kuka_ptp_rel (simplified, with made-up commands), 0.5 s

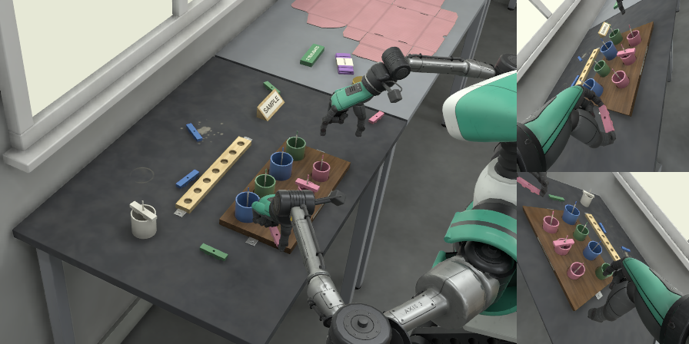R joints 83 75 -60 122 81 -65 16, 506 -218 115, 1 1 -100, 86 51 2, 51, tips 15 2 124, 15 92 126, 7 44 74, -10 40 66, -22 41 58. L joints 107 68 -93 121 86 -52 9, 500 151 74, 1 -2 -100, -71 71 -2, 36, tips 15 -11 124, 15 -81 126, 7 -45 65, -10 -41 59, -22 -41 53. Torso joints 156. Base. Camera 88 1191 1191, 31 -70 -65, -89 -46 7

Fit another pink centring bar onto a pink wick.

R: PTP_REL {A1 -7.52, A2 8.88, A3 1.45, A4 -21.64, A5 32.55, A6 -4.42, A7 -60.67}
R: GRIP(51.0)
R: SET_little({little_x 0.9, little_y -2.0, little_z 2.3})
L: PTP_REL {A1 5.59, A2 -19.67, A3 -0.22, A4 0.06, A5 -19.10, A6 -20.35, A7 51.29}
L: GRIP(21.3)
